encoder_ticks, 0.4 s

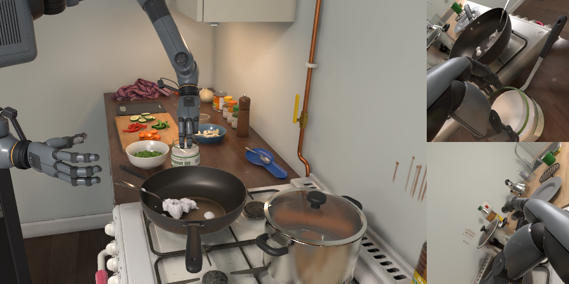R joints 13 52 -63 129 120 54 7, 469 -27 253, 58 82 1, 82 -58 0, 96, tips 17 -31 110, 31 124 112, 6 125 112, -20 125 109. L joints 64 94 -102 106 143 -22 -76, 446 380 124, 0 0 -100, -60 80 0, 69, tips 16 0 125, 27 -85 125, 6 -86 125, -14 -43 57. Torso joints 885. Camera 1085 -602 627, -44 80 -40, 87 49 3
2198,2643,1336,3517,3409,2659,2125,96,17,-31,110,31,124,112,6,125,112,-20,125,109,2773,3120,883,3250,3679,1795,1189,69,16,0,125,27,-85,125,6,-86,125,-14,-43,57,885

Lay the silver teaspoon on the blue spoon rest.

2196,2643,1333,3516,3402,2661,2129,96,17,-32,111,31,124,111,6,125,112,-20,125,110,2635,3033,1009,3112,3728,1674,995,54,19,-29,125,26,-71,124,6,-73,122,-13,-43,57,887
